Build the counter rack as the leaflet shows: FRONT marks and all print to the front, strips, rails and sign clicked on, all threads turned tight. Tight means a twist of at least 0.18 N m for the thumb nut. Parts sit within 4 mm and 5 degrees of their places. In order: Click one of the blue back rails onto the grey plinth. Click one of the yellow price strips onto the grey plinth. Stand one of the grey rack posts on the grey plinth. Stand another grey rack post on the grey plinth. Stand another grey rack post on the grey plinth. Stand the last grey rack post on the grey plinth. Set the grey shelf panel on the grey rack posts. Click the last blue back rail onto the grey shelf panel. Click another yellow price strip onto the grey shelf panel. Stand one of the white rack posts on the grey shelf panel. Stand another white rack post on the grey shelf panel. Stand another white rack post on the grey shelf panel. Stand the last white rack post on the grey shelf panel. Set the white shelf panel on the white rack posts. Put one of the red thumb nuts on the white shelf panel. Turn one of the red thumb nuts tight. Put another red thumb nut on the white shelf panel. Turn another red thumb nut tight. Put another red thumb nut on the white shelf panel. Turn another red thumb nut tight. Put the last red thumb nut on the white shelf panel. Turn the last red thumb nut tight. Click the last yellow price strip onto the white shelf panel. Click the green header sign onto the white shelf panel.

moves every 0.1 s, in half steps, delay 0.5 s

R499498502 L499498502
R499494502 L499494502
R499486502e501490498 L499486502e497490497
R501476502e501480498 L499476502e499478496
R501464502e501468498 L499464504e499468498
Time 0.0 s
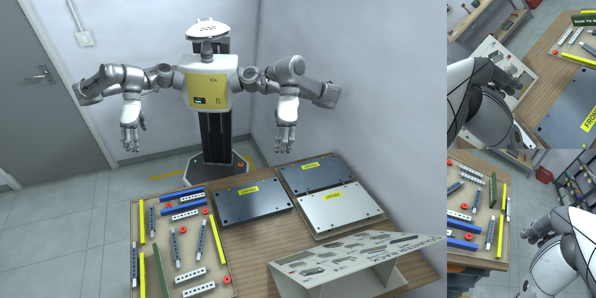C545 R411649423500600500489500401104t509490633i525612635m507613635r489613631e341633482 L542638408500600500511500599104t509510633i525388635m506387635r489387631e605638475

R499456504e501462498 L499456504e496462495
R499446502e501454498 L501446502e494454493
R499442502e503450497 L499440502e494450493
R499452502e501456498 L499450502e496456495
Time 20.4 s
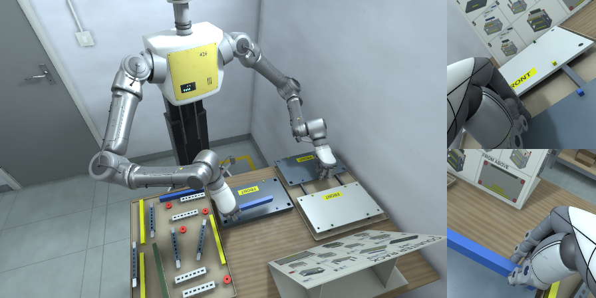C545 R505689367519595524535516408009t516535637i525560636m506560636r489544571e398647383 L601707416506598480473521594000t522452587i519448635m507453580r489456571e580665537

hold
hold
hold
hold
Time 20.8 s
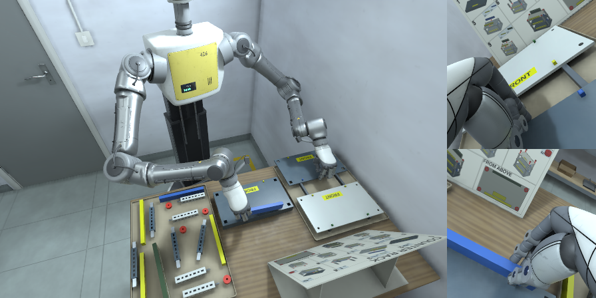C545 R512694367518598512530507405009t516535637i525560636m506560636r489544571e407649383 L601707416505598480473521594000t522453587i519450634m507453580r489456571e580665537

R496500499 L496498499i500498501
hold
R496498501
Li499498501
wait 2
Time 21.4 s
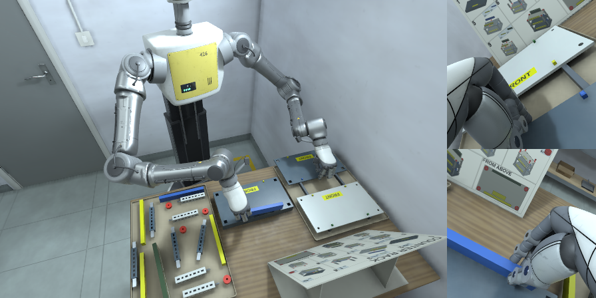C545 R512694367518598512529506405009t516535637i525560636m506560636r489544571e407649384 L601707416505598480473521594000t522453587i519452633m507453580r489456571e580665537

R499502498502498501500
R499504496507496502500
R499504498
R498504501
R499506502
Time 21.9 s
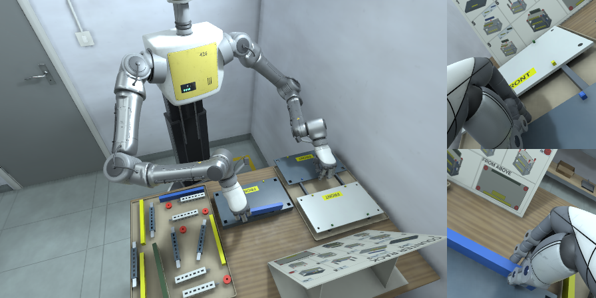C545 R512694367518598512529506405009t516535637i525560636m506560636r489544571e406649384 L600707415505598480473521594000t522453587i519450634m507453580r489456571e580665537

R496508501
R496510501
R498512501
R500508500
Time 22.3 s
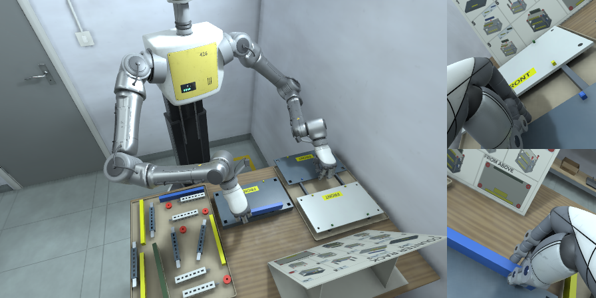C545 R512695366517597515531509405009t516535637i525560636m506560636r489544571e407649383 L601707415505598480473521594000t522453587i519450634m507453580r489456571e580665537

R498498501
R499498502
hold
hold
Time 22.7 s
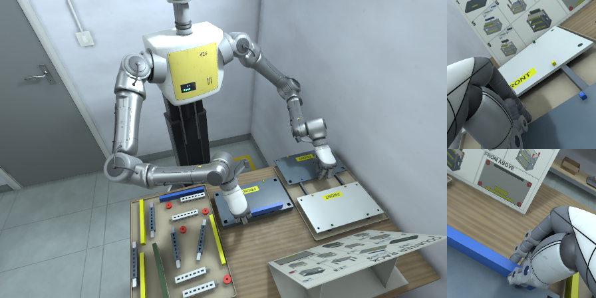C545 R512697366517597515531509405009t516535637i525560636m506560636r489544571e407649384 L600707416506598480473521594000t522453587i519450634m507453580r489456571e580665537

hold
hold
hold
R501498502
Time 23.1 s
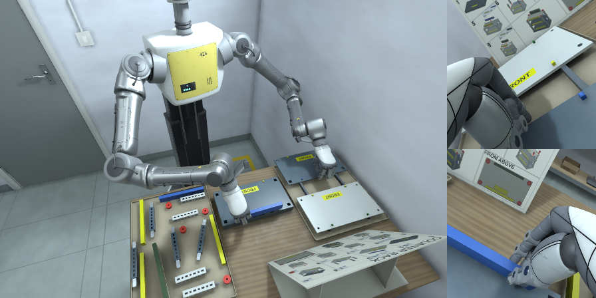C545 R512698366517597515531509405009t516535637i525560636m506560636r489544571e406650384 L600707415505598480473521594000t522453587i519450634m507453580r489456571e580665537

R501496502
hold
R501496502500498500500
hold
R501498504
R501500504
R501504502
R501504504499500502500
R501502504498500507500
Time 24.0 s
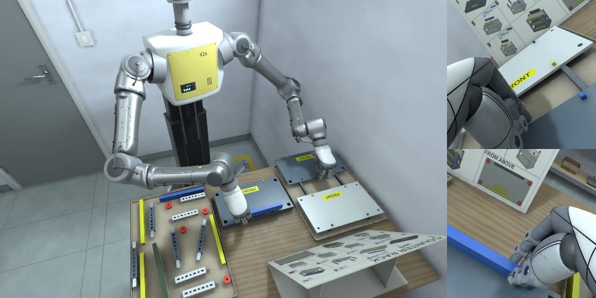C545 R512698366517597515531509406009t516535637i525560636m506560636r489544571e407649384 L600707415506598480473521594000t522453587i519450634m507453580r489456571e580665537

R503504503498500509500
hold
R498498501501500498500
R496500501500500494500
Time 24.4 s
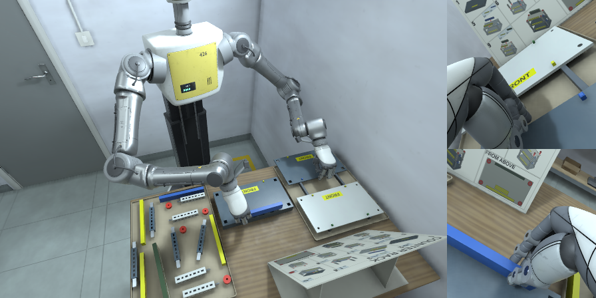C545 R512698366517597515532509406009t516535637i525560636m506560636r489544571e407649384 L600707415506598480473521594000t522453587i519450634m507453580r489456571e580665537

hold
hold
R499500502
hold
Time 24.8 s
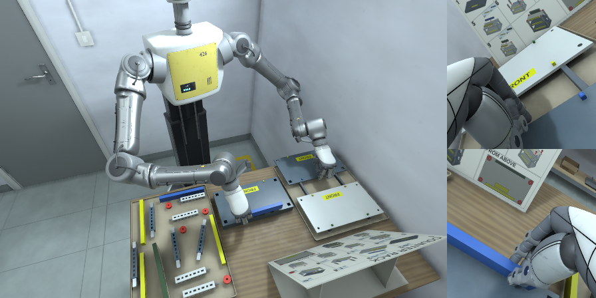C545 R512698366513598514531510405009t516535637i525560636m506560636r489544571e409648383 L600707415506598480473521594000t522453587i519450634m507453580r489456571e580665537

R499500502501498498500
hold
R499498502
hold
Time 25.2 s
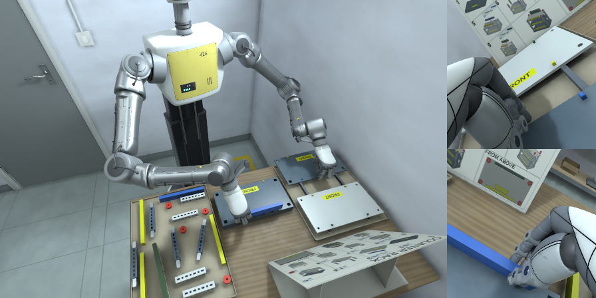C545 R512698366516598515531509405009t516535637i525560636m506560636r489544571e407649384 L600707415506598480473521594000t522453587i519450634m507453580r489456571e580665537

R499498502502498501500
R498498501
hold
R498498501
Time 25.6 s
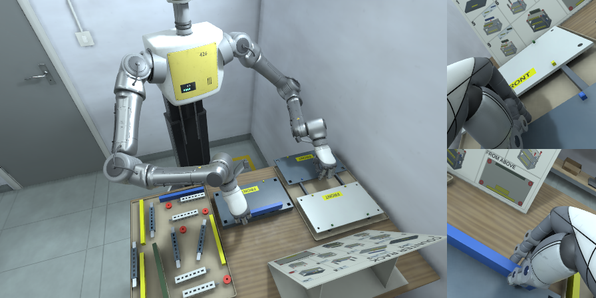C545 R512698366517597515532509406009t516535637i525560636m506560636r489544571e406649384 L600707415506598480473521594000t522453587i519450634m507453580r489456571e580665537

hold
R499500502
R499500504
R497500505
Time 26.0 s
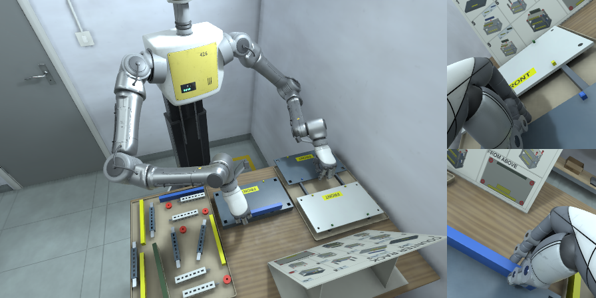C545 R512698366516597517533511406009t516535637i525560636m506560636r489544571e406649383 L601707415505598480473521594000t522453587i519450634m507453580r489456571e580665537

R495500504
hold
R494500502
R496500499
R496502499
R498502501
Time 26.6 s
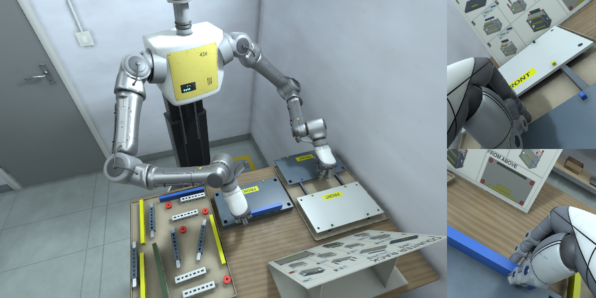C545 R512698366516597516533510406009t516535637i525560636m506560636r489544571e407649383 L600707415505598480473521594000t522453587i519450634m507453580r489456571e580665537

R500502500
R498502501
R499502502
R499504502497500505500
R499504502496500507500
R499504502498500507500
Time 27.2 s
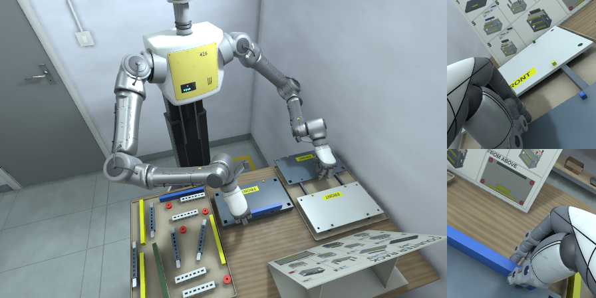C545 R512698366516597516533510406009t516535637i525560636m506560636r489544571e406649383 L600707416506598480473521594000t522453587i519450634m507453580r489456571e580665537

R496498501503500495500
hold
hold
hold
hold
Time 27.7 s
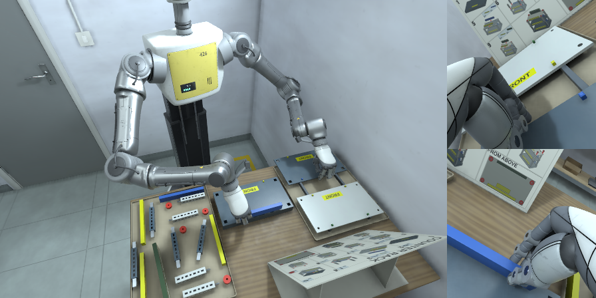C545 R512698366514598515533510406009t516535637i525560636m506560636r489544571e408648383 L600707416506598480473521594000t522453587i519450634m507453580r489456571e580665537

hold
R496506501t503523494i500492497m501494497r500500499
R496512501499500498500t506543481i497482492m500484491r500500497
R496516501t510560465i494473486m499476484
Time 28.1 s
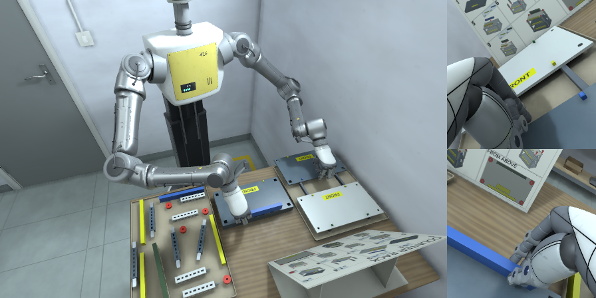C545 R512698366516597516533510406009t516535637i525560636m506559636r489544571e407649383 L600707415505598480473521594000t522453587i519450634m507453580r489456571e580665537

R498522501t511563459i493470484m497473482r500500497
R498526501t511562460r500500497
R498530501t511563459r500500497
R496530501t511563459r500500497
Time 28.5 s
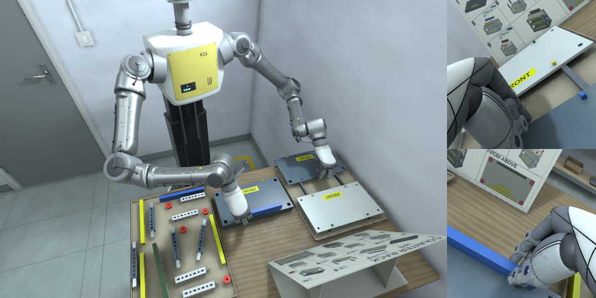C545 R512698366516597516533510406009t516535637i525560636m506560636r489544571e407649383 L600707415505598480473521594000t522453587i519450634m507453580r489456571e580665537

R496528501t511563459r500501497
R496522501t511563459r500501497
R497514503t511563460r500501497
R497506503t511563460
